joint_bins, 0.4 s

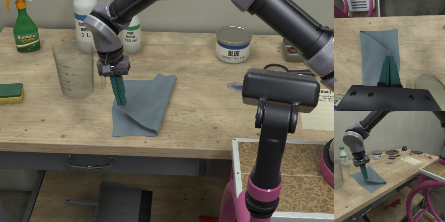R joints -68 52 -6 79 -15 66 49, 515 488 965, -1 -13 -99, 9 99 -13, 1. Camera -622 314 1809, 79 3 -61, 5 -100 1

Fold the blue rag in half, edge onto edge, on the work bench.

122 115 137 152 126 105 116 0
